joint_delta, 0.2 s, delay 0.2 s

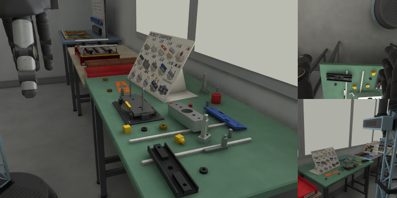R joints 44 63 23 95 -44 31 -121, 669 -313 288, 0 0 -100, -60 80 0, 152, tips 0 -92 176, 30 90 178, 0 90 178, -30 90 178. Torso joints 965. Base. Camera 1036 -713 423, -27 89 -36, 96 29 1

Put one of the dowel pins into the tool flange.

R467499503506492495510500 B500500472
